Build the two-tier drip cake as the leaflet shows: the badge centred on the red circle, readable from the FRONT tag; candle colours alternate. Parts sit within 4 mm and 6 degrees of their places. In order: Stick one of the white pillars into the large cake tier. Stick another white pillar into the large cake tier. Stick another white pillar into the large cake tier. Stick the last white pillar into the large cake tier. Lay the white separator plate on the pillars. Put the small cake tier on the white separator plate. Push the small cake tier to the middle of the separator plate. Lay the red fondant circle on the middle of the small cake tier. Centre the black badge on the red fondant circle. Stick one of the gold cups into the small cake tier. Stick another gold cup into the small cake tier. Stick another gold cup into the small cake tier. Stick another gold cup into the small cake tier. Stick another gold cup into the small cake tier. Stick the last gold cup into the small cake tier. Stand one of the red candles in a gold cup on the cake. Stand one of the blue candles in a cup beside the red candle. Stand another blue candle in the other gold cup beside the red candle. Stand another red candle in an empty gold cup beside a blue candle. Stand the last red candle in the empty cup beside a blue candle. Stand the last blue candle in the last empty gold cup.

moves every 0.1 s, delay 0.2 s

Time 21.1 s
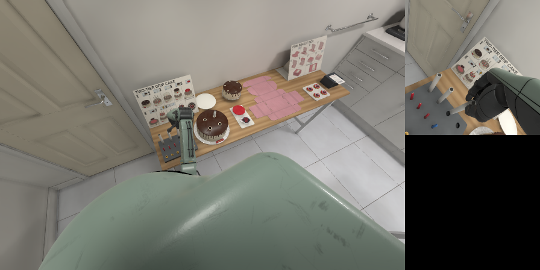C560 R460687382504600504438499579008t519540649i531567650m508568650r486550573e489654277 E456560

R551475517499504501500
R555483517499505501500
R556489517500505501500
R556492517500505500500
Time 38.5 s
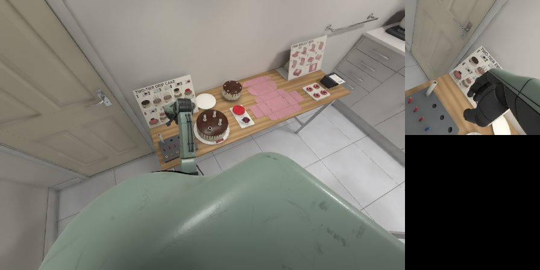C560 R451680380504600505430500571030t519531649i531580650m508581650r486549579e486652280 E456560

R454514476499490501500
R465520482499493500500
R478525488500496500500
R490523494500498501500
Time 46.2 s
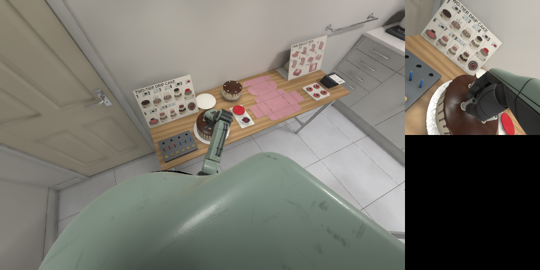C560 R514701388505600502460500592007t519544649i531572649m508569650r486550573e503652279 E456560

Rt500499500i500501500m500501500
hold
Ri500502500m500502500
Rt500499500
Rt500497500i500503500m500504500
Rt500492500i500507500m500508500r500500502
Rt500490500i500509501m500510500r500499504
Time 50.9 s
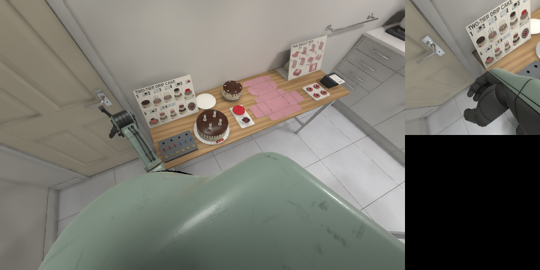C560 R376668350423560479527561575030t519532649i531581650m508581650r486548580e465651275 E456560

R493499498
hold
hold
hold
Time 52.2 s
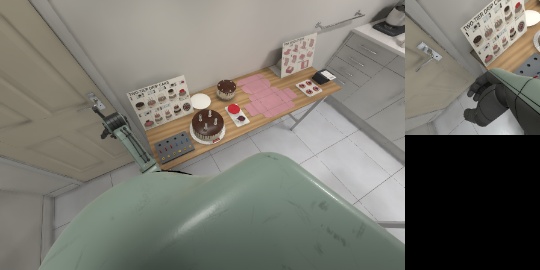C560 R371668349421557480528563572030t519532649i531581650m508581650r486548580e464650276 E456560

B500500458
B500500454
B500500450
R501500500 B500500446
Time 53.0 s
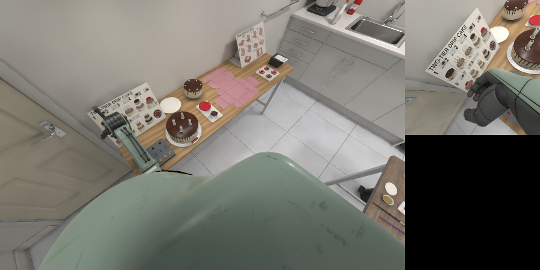C560 R372667349421557480528563572030t519532649i531581650m508581650r486548580e464650276 E456560

B500500434
B500500433
B500500431
B500500431
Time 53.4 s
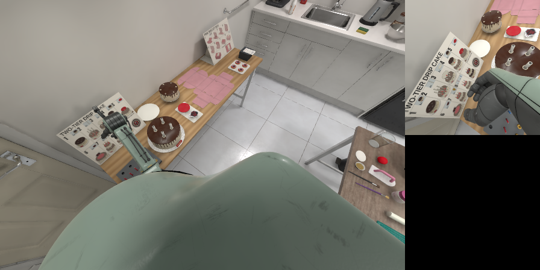C560 R372667349421557480528563572030t519532649i531581650m508581650r486548580e464650276 E456560

B500500431
R500500500 B500500431
B500500432
B500500433
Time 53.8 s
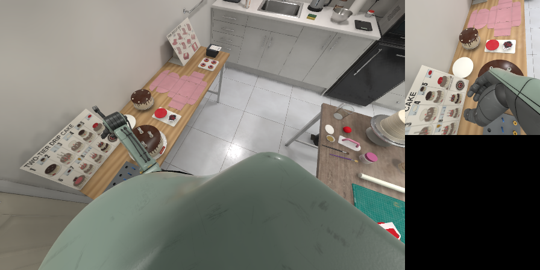C560 R372667349421557480528563572030t519532649i531581650m508581650r486548580e464650276 E456560

B500500435
B500500436
B500500438
B500500441
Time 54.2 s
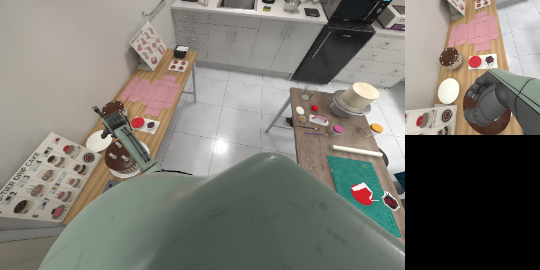C560 R372667349421557480528563572030t519532649i531581650m508581650r486548580e464650276 E456560

B500500444
B500500447
B500500451
B500500455
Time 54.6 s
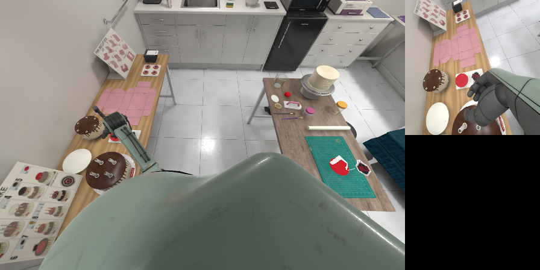C560 R372667349421557480528563572030t519532649i531581650m508581650r486548580e464650276 E456560

B500500459
B500500463
B500500468
R499500499 B500500472
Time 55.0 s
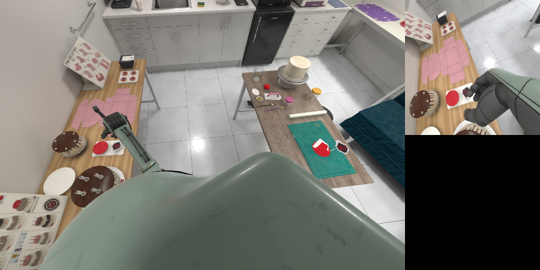C560 R372667349421557480528563572030t519532649i531581650m508581650r486548580e464650276 E456560

B500500477
B500500483
R499500499 B500500488
B500500493
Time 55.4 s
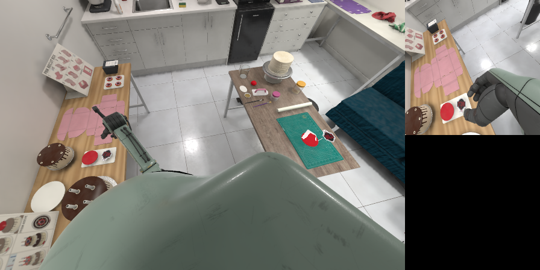C560 R371667349421557480528563572030t519532649i531581650m508581650r486548580e463650275 E456560

B502500500
B510500511
B522500524
R497502501500500500500 B534501536
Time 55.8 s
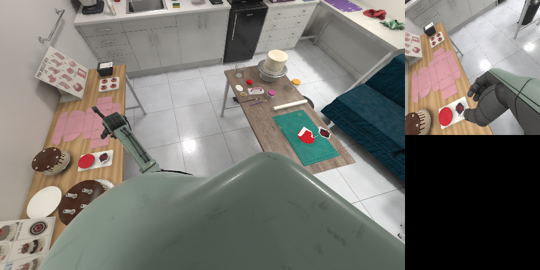C560 R371667349421557480528563572030t519532649i531581650m508581650r486548580e461650276 E456560

B544502546
B550502552
B552503553
B551503553
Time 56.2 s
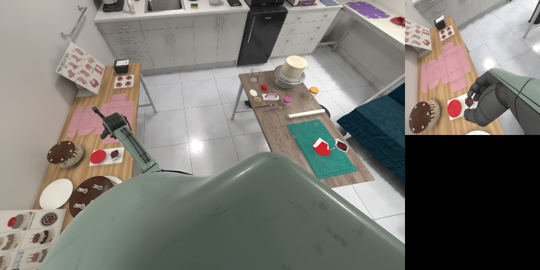C560 R371667348420557480527563572030t519532649i531581650m508581650r486548580e460650276 E456560

R500499498 B547502548
B540502540
B529501530
R502498499 B517501517
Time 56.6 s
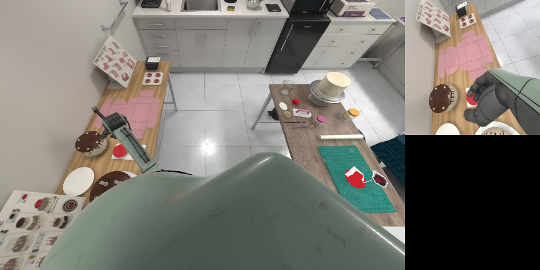C560 R371668348421557480528563572030t519532649i531581650m508581650r486548580e461650275 E456560

R505497499
hold
hold
hold
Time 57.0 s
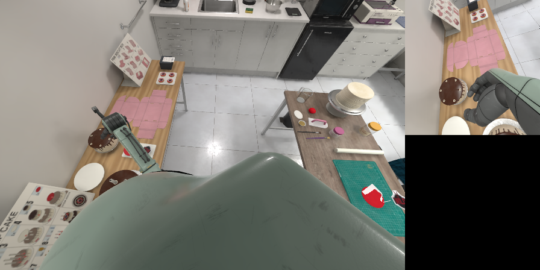C560 R372668349421557480528563572030t519532649i531581650m508581650r486548580e464650275 E456560

hold
hold
hold
hold
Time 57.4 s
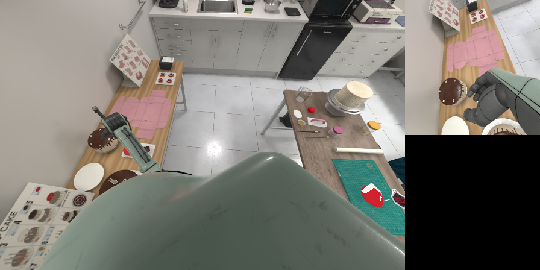C560 R372668349420557480527563572030t519532649i531581650m508581650r486548580e464650275 E456560

hold
hold
E505498
E524492
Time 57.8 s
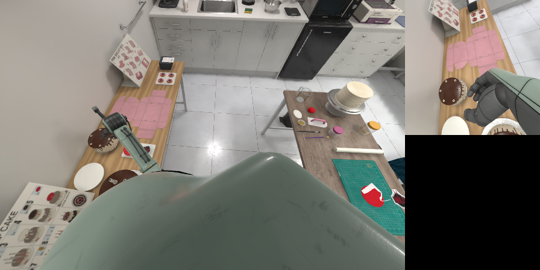C560 R371667349420557480527563572030t519532649i531581650m508581650r486548580e463650275 E456560

E554483
E588472
E616463
E632458
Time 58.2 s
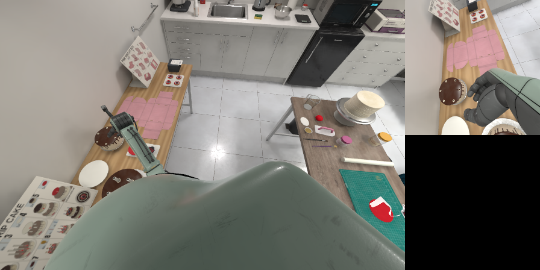C557 R388668364418557491537563568030t519532649i531581650m508581650r486548580e469651279 E464558

E634457
E623461
E599469
E564480
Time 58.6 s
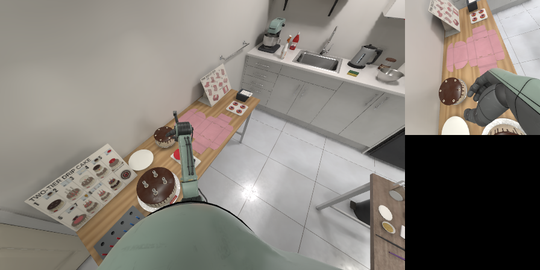C547 R476672400426557536568563538030t519532649i531581650m508581650r486548580e499654285 E496547

hold
hold
hold
hold
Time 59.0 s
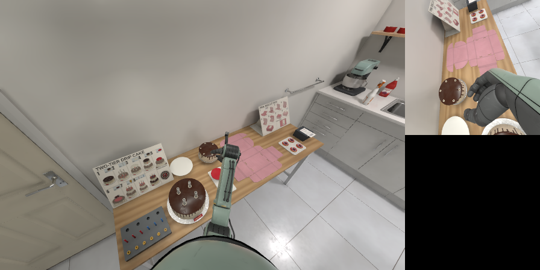C542 R524674399439557555575563518030t519532649i531581650m508581650r486548580e514656281 E512542

hold
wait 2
R500502500
R500506500e500506500
R500512500e500513500
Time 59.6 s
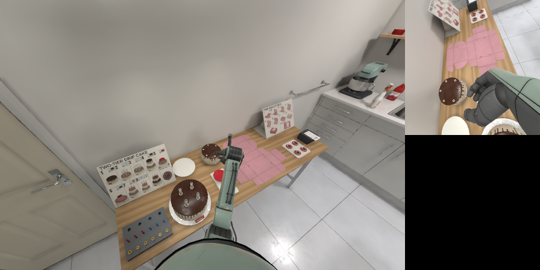C542 R526674399440557555576563517030t519532649i531581650m508581650r486548580e514656281 E513542

R500517500e500518500
R500522500e500520499
R500525500e500521498
R500524500e500521499
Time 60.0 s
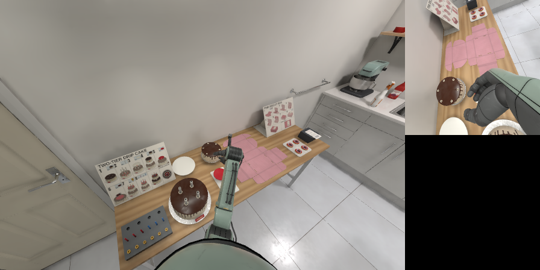C542 R526675398440557555576563517030t519532649i531581650m508581650r486548580e514657281 E513542

R500521500e500521500
R500520500e500521500
R500519500e500520500
R500518500e500519500
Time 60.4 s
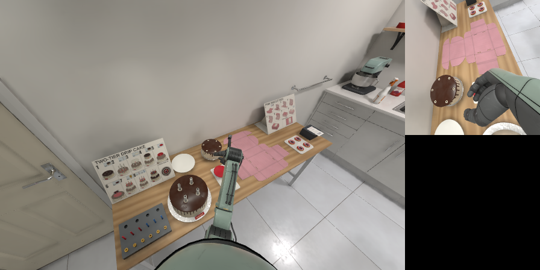C542 R526676399440557555575563517030t519532649i531581650m508581650r486548580e514657281 E513542

R500519500e500519500
R500519500e500520500
R500519500e500520500
R500520500e500520500
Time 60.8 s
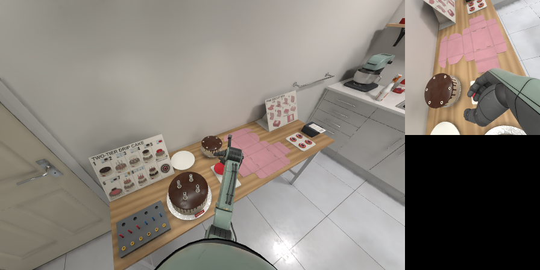C542 R526675399440557555575563517030t519532649i531581650m508581650r486548580e514657281 E513542

R500520500e500520500
R500520500e500520500
R500519500e500520500
R500520500e500520500
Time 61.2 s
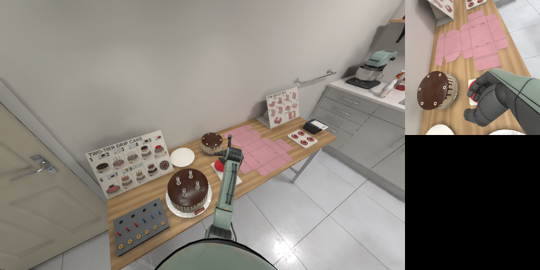C542 R526675399440557555575563517030t519532649i531581650m508581650r486548580e514657281 E513542

R500519500e500520500
R500518500e500520501
R500513500e501519502
R500508500e500512501
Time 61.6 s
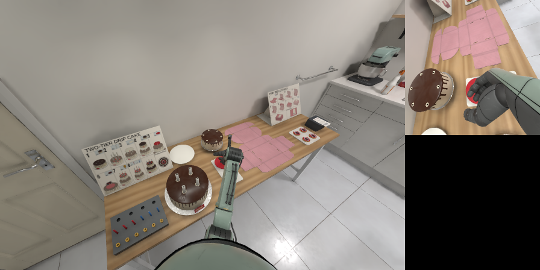C542 R526675399440557555575563517030t519532649i531581650m508581650r486548580e514657281 E513542

hold
hold
hold
hold
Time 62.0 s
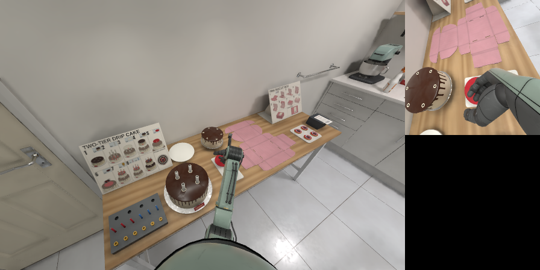C542 R526674399440557556576563517030t519532649i531581650m508581650r486548580e514656281 E513542

R494500501498501501500t501503500i500496500m500497500
R487498502495503503500t501505500i500494500m500494500
R475495504490506505500
R463493506485509506500t500503499i499498499m500498499
R452492509481512507500t501510497i499495498m500496498r500500498
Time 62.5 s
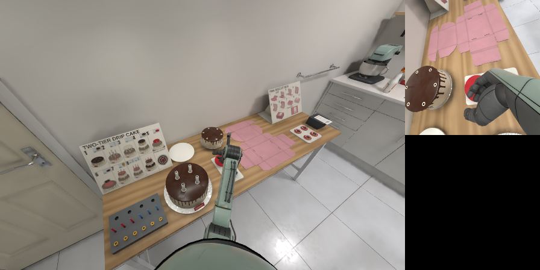C542 R522673399440558554574567511022t520535649i531577650m508577650r486548580e513655286 E513542

R444492511479514509500t499500500i500499500m500499500r501500500
R441497512479515508500t500504499i500497499m500497499r500500499
R444504512480513507500t500507498i500496499m500496499r500500497
R457515511486509505500t500498501i500501501m500501501r500500501
